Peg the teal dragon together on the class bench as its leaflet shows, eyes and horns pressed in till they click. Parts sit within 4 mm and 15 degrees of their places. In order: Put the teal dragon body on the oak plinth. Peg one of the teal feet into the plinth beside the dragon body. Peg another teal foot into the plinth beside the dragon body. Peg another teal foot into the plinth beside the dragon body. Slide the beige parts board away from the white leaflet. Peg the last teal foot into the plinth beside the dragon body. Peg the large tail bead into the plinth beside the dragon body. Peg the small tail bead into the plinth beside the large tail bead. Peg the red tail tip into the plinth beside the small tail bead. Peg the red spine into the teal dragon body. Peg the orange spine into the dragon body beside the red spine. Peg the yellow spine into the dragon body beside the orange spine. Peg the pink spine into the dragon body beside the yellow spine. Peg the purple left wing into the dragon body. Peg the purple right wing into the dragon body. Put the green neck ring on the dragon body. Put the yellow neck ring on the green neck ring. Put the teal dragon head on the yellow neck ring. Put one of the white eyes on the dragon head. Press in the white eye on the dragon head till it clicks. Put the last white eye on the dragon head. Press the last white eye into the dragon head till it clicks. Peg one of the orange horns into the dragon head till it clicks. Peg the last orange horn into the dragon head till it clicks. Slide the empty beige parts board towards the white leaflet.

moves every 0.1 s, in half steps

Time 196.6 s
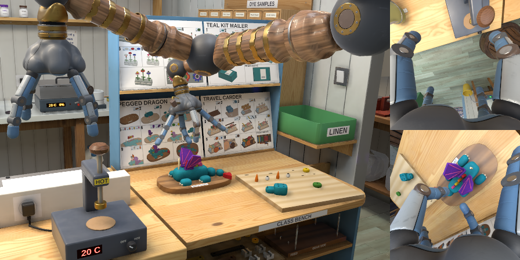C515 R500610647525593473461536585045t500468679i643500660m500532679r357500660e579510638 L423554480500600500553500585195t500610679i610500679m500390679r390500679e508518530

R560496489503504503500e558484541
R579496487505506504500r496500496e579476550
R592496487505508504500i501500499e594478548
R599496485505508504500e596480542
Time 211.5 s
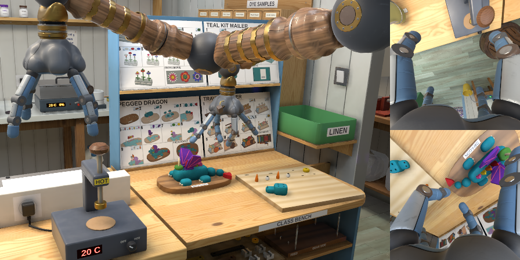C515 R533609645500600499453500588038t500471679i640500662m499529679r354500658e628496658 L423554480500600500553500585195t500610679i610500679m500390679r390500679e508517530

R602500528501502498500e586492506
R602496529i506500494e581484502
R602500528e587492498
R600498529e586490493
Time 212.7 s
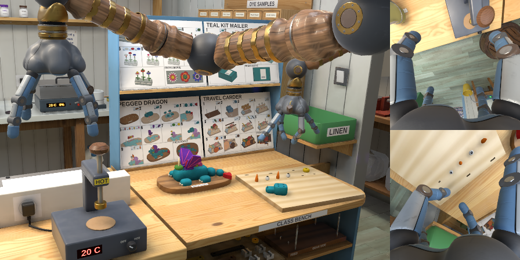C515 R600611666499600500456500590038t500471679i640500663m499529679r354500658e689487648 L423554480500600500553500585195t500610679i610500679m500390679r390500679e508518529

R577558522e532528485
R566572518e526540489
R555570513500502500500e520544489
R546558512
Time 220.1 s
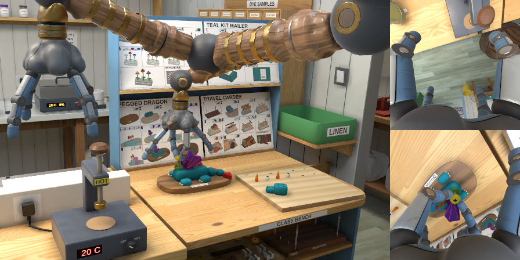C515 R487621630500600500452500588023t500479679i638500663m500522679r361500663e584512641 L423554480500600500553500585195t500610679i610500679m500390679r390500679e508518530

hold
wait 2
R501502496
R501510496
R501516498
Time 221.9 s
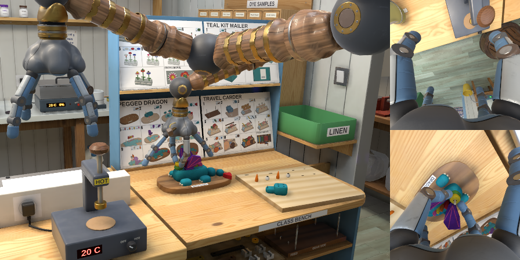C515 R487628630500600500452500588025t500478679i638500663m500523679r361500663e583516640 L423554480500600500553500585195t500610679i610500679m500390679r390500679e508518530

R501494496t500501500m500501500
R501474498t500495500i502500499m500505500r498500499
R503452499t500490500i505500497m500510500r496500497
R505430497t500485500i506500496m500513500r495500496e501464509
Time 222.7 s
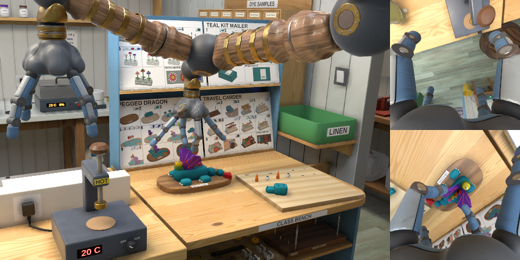C515 R499609627500600500459500591056t500462679i645500658m500538679r358500661e594503648 L423554480500600500553500585195t500610679i610500679m500390679r390500679e508518530

R605494480498518499500r497500497e574492531
R607500479499518497500r496500496e573492527
R608502477499518497500r499500499e575496523
R603500478499518497500e571492520
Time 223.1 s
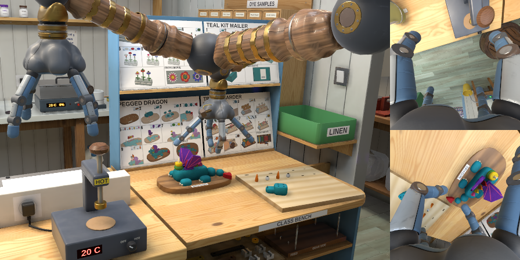C515 R523609623499600500473500596056t500462679i646500658m500538679r354500657e613500655 L423553480500600500553500585195t500610679i610500679m500390679r390500679e508517530

R606502476499518497500e572494516
R606500476501518498500e577498514
R605498478500518500500e579496510
R606502476499518497500e579498508
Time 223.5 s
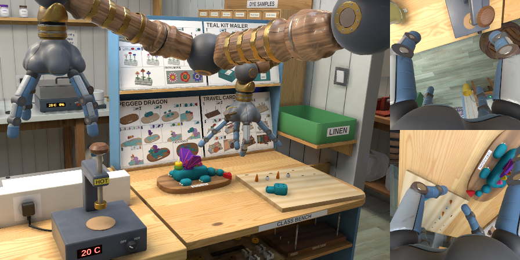C515 R546609619499600500486499599056t500462679i646500658m500538679r354500658e632498658 L423554480500600500553500585195t500610679i610500679m500390679r390500679e508518530

R603502478499518497500e579500503
R599516476499518497500e575508500
R594532479501518498500e568516498
R583552482501518498500e561538494
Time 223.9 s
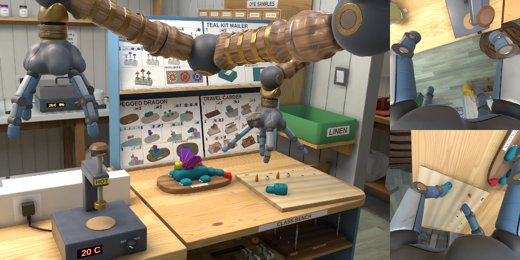C515 R565613615499600500499500600056t500462679i646500658m500538679r354500658e650499658 L423554480500600500553500585195t500610679i610500679m500390679r390500679e508518530

R570566484501516498500e553552491
R559568485500514500500e539548489
R548560488500512500500e530540490
R535544490
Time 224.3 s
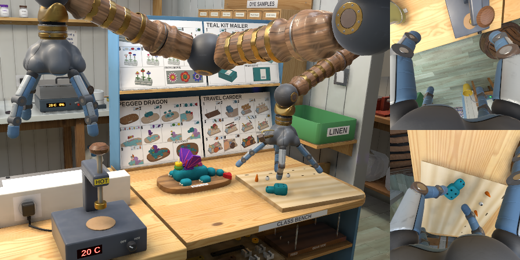C515 R579628613499600500510500599056t500462679i646500658m500538679r354500658e661509656 L423554480500600500553500585195t500610679i610500679m500390679r390500679e508518530

R523530493
R513514493
hold
hold
R501498498
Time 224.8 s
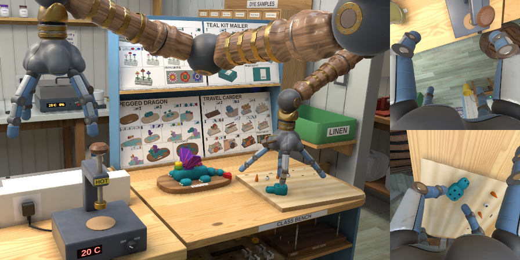C515 R582632612500600500510500599056t500462679i646500658m500538679r354500658e663512655 L423554480500600500553500585195t500610679i610500679m500390679r390500679e508518530

hold
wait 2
R501514498
R503528499
R503536499
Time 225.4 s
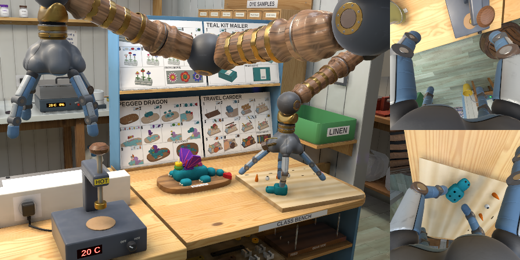C515 R582634612500600500510500599056t500462679i646500658m500538679r354500658e663515654 L423554480500600500553500585195t500610679i610500679m500390679r390500679e508518530

R501536498t500503500m500498500e489526496
R501530496t500505500m500496500e486520498
R501520496
R501510496t500505500m500496500
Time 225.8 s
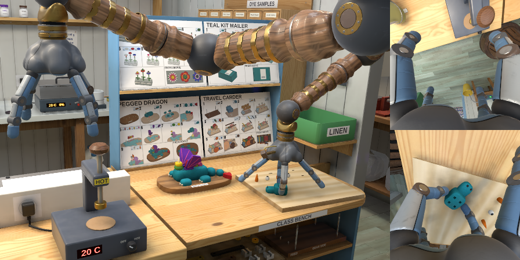C515 R582642612500600500511500599051t500466679i646500658m500536679r354500658e662519654 L423554480500600500553500585195t500610679i610500679m500390679r390500679e508518530

R501502498t500505500m500496500
Rt500505500m500496500
Rt500505500m500496500
Rt500501500m500499500
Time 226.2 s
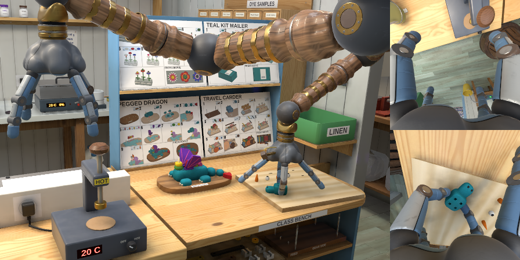C515 R582643612500600500510500599041t500471679i646500658m500532679r354500658e662520654 L423554480500600500553500585195t500610679i610500679m500390679r390500679e508518530

Rt500501499i497500502m500497499r503500503
Ri495500504r505500504
Rt500503499i494500505m500495499
Ri495500504m500496499
Ri496500503r504500503
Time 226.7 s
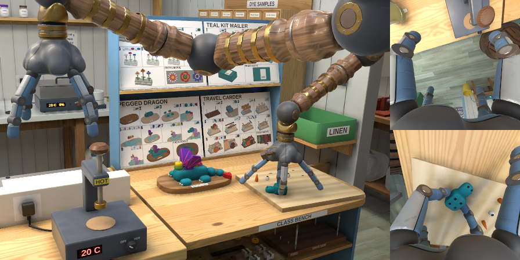C515 R582643612500600500510500599040t500471679i640500662m500531679r359500662e662520654 L423554480500600500553500585195t500610679i610500679m500390679r390500679e508518530

R499488497t500503499i497500502
R494470498
R479454502500496500500
R456448505500492500500e455462516
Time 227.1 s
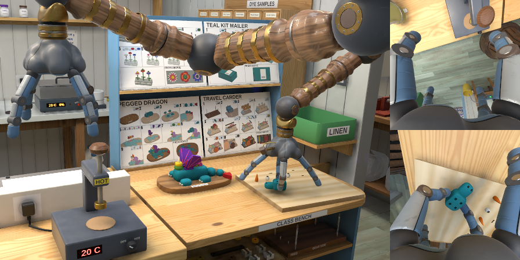C515 R581639612500600500510500599039t500472679i637500664m500531679r362500664e661516654 L423554480500600500553500585195t500610679i610500679m500390679r390500679e508518530

R439446508500488500500
R426444510500484500500
R421444511500484500500
R419444511500484500500e422464507
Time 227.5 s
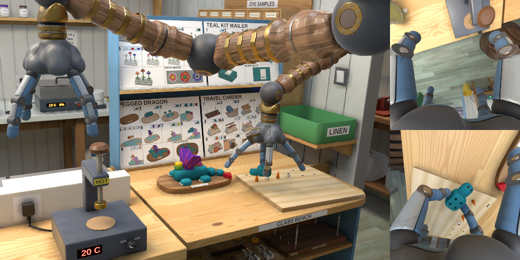C515 R564625615500600500498500600039t500472679i637500664m500530679r362500664e648508658 L423554480500600500553500585195t500610679i610500679m500390679r390500679e508518530

R421442513500484500500e425464504
R419442513500484500500e430468502
R419448513500484500500e429470499
R415454511500484500500e428482495
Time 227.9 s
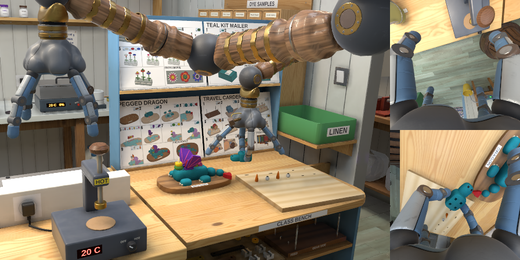C515 R546613619500600500486500599038t500472679i637500664m500530679r362500664e632500658 L423554480500600500553500585195t500610679i610500679m500390679r390500679e508518530

R410464512499484502500e427490492
R408478513501486503500e423498487
R405488515502486501500e421512484
R403492516502484501500e417514478
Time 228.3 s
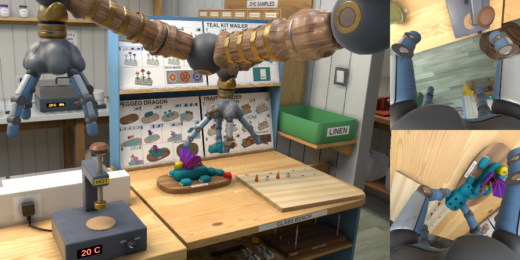C515 R525607622500600500474500597038t500472679i637500664m500530679r362500664e616498656 L423553480500600500553500585195t500610679i610500679m500390679r390500679e508517530

R404500514499484502500e417514476
R404498514501484503500
R406502513501484503500
R407506515501484503500
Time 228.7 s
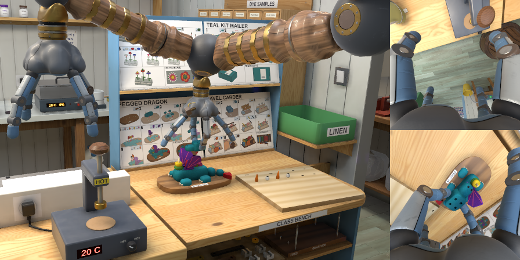C515 R505608626500600499463501593038t500472679i637500664m500530679r362500664e599502650 L423554480500600500553500585195t500610679i610500679m500390679r390500679e508518530

R419518513501486503500e424530462
R434528511501488503500e434528463
R454534507503492503500
R476532503503496503500
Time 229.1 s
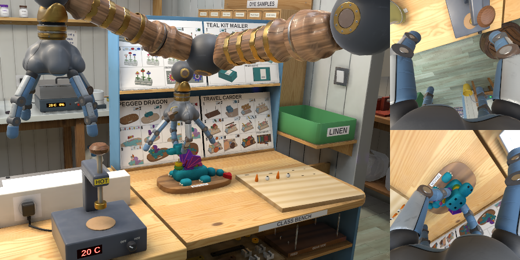C515 R487614629500600499454501589038t500472679i637500664m500530679r362500664e585507643 L423554480500600500553500585195t500610679i610500679m500390679r390500679e508518530

R494522500
hold
R503500499
hold
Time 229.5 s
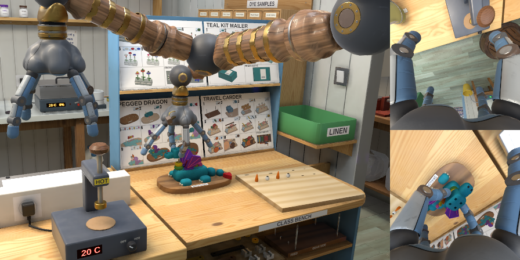C515 R486617629499600500453500588038t500473679i637500664m500530679r362500664e584510642 L423554480500600500553500585195t500610679i610500679m500390679r390500679e508518530

hold
Ri500500501m500496498r501500501
R503498499
hold
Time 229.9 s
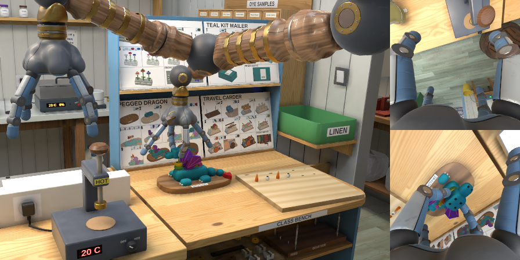C515 R486617629499600500453500588038t500472679i638500664m500530679r363500665e584510642 L423554480500600500553500585195t500610679i610500679m500390679r390500679e508518530

Ri502500499m500497499
hold
hold
R500504500497500501500
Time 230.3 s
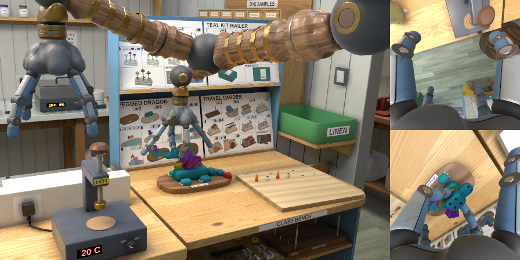C515 R486617629499600500453500588037t500472679i638500664m500529679r363500665e585510642 L423554480500600500553500585195t500610679i610500679m500390679r390500679e508518530

R502508501496500505500
R502508501497500503500
R503506499
R503506499
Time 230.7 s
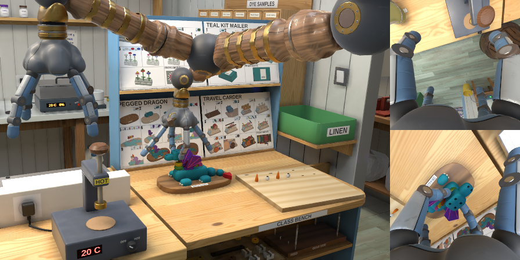C515 R486619630497600497453501588037t500472679i638500664m500529679r363500665e586512642 L423554480500600500553500585195t500610679i610500679m500390679r390500679e508518530

R503504499
hold
R501500496
hold
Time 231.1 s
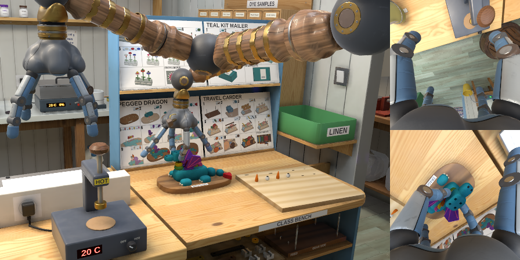C515 R486620630497600498453501588037t500473679i638500664m500529678r363500665e586512642 L423554480500600500553500585195t500610679i610500679m500390679r390500679e508518530

hold
hold
R503502499
R503508499
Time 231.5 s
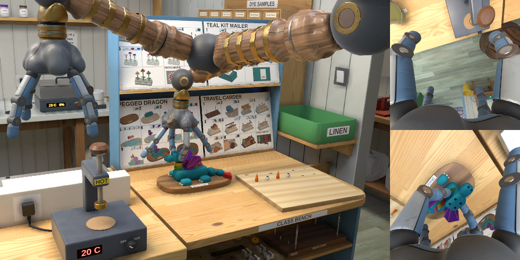C515 R486621630497600498453501588037t500473679i638500664m500529678r363500665e586513642 L423554480500600500553500585195t500610679i610500679m500390679r390500679e508518530

R501510496
R501508496
hold
hold
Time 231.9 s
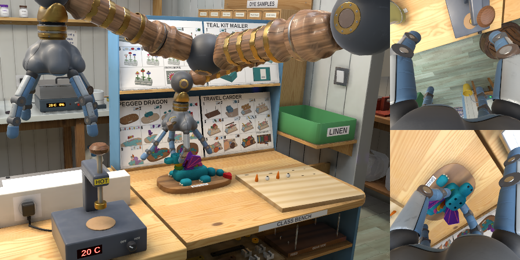C515 R486623630497600498453501588037t500473679i638500664m500529678r363500665e585514642 L423554480500600500553500585195t500610679i610500679m500390679r390500679e508518530

hold
R503498499t500501500i501500499m500499500
R501500498t500499500i501500500m500499500
Rm500501500
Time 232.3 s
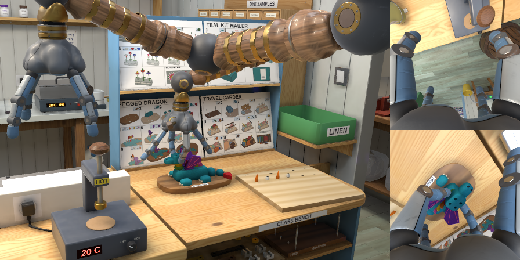C515 R486623630497600498453501588038t500472679i638500665m500529679r363500665e585514642 L423554480500600500553500585195t500610679i610500679m500390679r390500679e508518530

Rt500498500i501500499m500502500
Rt500498500m500503500
Rt500497500m500504500
Rt500495500i503500498m500504500r496500497
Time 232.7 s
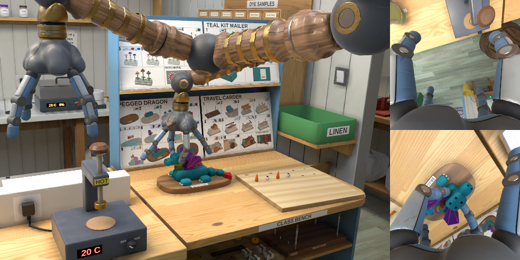C515 R486623630497600498453501588044t500469679i639500664m500533679r363500665e585514642 L423554480500600500553500585195t500610679i610500679m500390679r390500679e508518530

R503494497t500495500i505500496r494500495
R503476497i506500495r493500494e492484500
R504456499r494500495
R520446502i503500497
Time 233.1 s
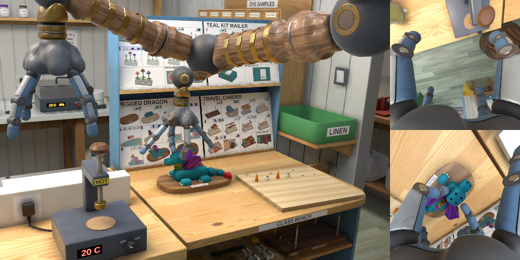C515 R486618630497600498453501588051t500465679i644500660m500535679r356500660e586510643 L423554480500600500553500585195t500610679i610500679m500390679r390500679e508518530

R544450505r498500498
R572468512501502498500
R594488514t500503500m500497500e568484531
R602498515501502498500t500509500m500492500r499500499e572484531
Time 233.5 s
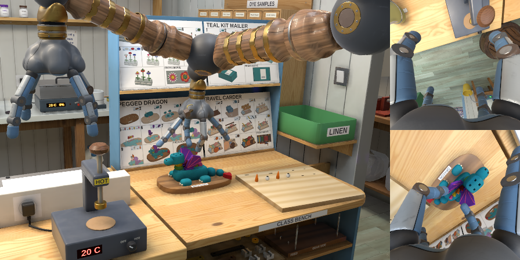C515 R504611633498600499454500589048t500466679i642500661m500534679r355500658e600504650 L423553480500600500553500585195t500610679i610500679m500390679r390500679e508517530

R600498514501502496500t500504500m500497500e573486527
R600500514t500503499i502500498m500496499r503500503e575494523
R600498514499502496500t500503500i504500496m500498500r499500500e576490519
R603502513t500505500i504500496m500495500e572486516
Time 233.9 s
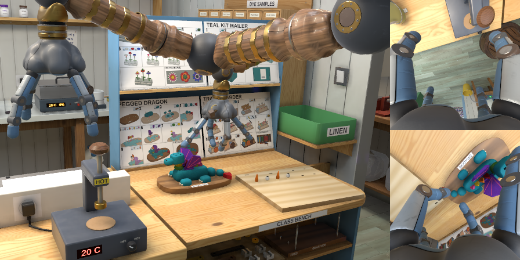C515 R526611636499600499455500589038t500472679i642500662m500529679r354500658e619501656 L423553480500600500553500585195t500610679i610500679m500390679r390500679e508517530

R600504514501502496500r499500499e574490512
R598512514501502496500t500503500m500495500e569498509
R595524513501502496500t500503499i503500497m500497499r501500500
R591540511501502496500t500501500i504500496m500498500r498500498
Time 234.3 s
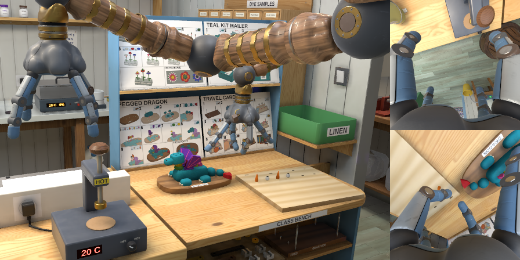C515 R548616640501600501457500590028t500476679i641500662m500524678r358500661e637499659 L423554480500600500553500585195t500610679i610500679m500390679r390500679e508519530

R584546511501502496500i503500497r496500496
R583552509501504496500i503500497r495500496e551520497
R581552510i503500497r495500496e545518495
R572546510501502496500i506500494
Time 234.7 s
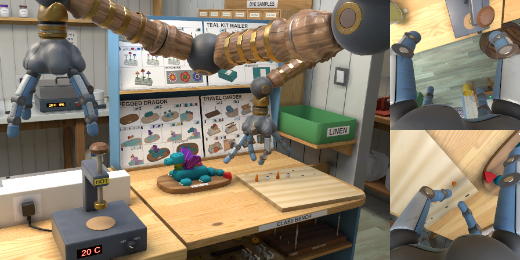C515 R566628643503600501458500591028t500476679i639500664m500524679r355500658e651502658 L423554480500600500553500585195t500610679i610500679m500390679r390500679e508518530

R561540506i507500494r499500499
R544526505r499500499
R533518502i503500497
R516508501i503500497
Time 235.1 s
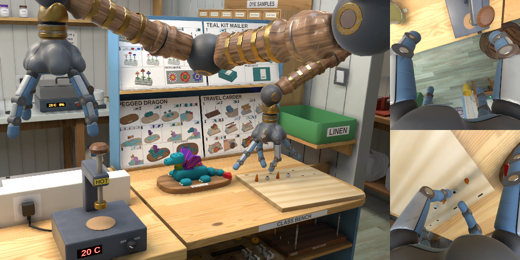C515 R574633644504600501459501591028t500476679i644500659m500524679r355500659e658505657 L423554480500600500553500585195t500610679i610500679m500390679r390500679e508518530

hold
Ri505500496
R501498496
hold
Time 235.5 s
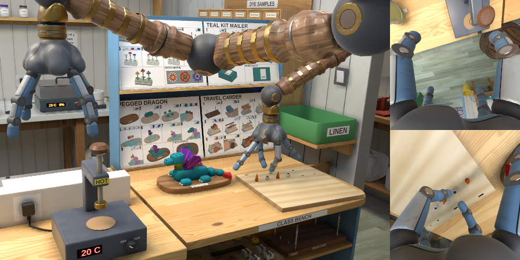C515 R575634644504600501459501591028t500476679i645500658m500524679r355500659e658506657 L423554480500600500553500585195t500610679i610500679m500390679r390500679e508518530

Ri501500499
hold
hold
R501512498
R503528499501500503500
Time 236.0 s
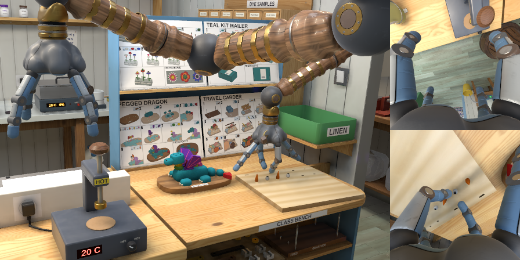C515 R575636644504600501459500591028t500476679i646500658m500524679r355500659e658507657 L423554480500600500553500585195t500610679i610500679m500390679r390500679e508518530

R503536497e492526498
R503534497499500502500t500503500m500497500e486524498
R501528496t500505500m500495500
R501520496t500505500
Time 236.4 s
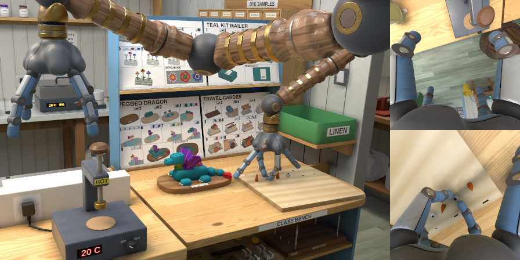C515 R575643644503600501459501591024t500479679i646500658m500522679r355500659e658512656 L423554480500600500553500585195t500610679i610500679m500390679r390500679e508518530

R501510498t500505500m500495500
Rt500505500m500495500
Rt500505500m500495500
Rt500505500m500495500
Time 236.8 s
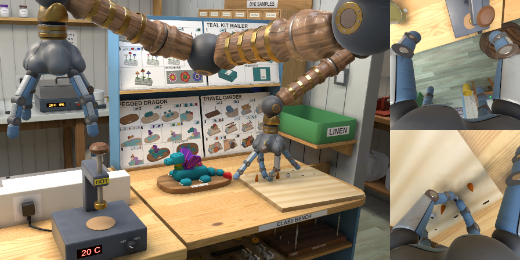C515 R575644644503600501459500591013t500484680i646500658m500517679r355500659e658513656 L423554480500600500553500585195t500610679i610500679m500390679r390500679e508518530

Rt500502499i499500501m500497499r499500499
Ri497500502m500498498r501500500
Ri497500503r501500501
Ri497500503r501500501
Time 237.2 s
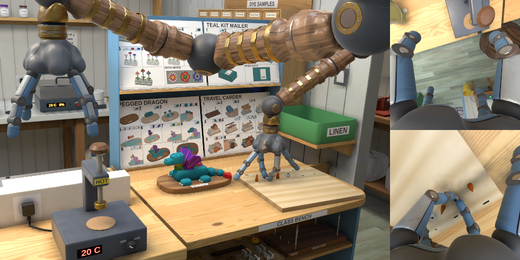C515 R575644644503600501459500591012t500485679i643500660m500516679r359500662e658513656 L423554480500600500553500585195t500610679i610500679m500390679r390500679e508518530

R501496496t500501499i496500503
R501478498i499500501
R495456496i499500500
R475442492i499500501
